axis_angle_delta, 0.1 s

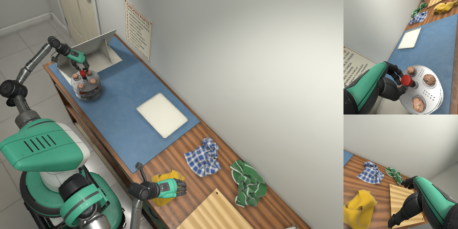R 379 -387 304, 21 -11 -97, 88 -41 24, 96, tips 15 -12 123, 21 106 124, 4 106 125, -13 107 122, -28 104 102. L 444 494 223, 2 -1 -100, -76 65 -2, 13, tips 16 -37 123, 23 -73 125, 6 -56 122, -10 -43 56, -22 -42 51. Base. Camera 116 -484 1354, 42 31 -85, 74 -66 13

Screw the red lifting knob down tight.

right position: -0.1 0.0 0.0; thumb: 0.0 0.0 0.0
left position: -0.2 -0.1 -0.1; rotation: 0.04 0.03 -1.00 7.0; gripper: 0.0; thumb: 0.1 -1.0 -0.3; index: 0.0 1.5 -0.4; middle: 0.0 0.0 0.0; ring: 0.0 0.0 0.0; little: 0.1 0.1 0.1
base: 0.0 0.0 0.0
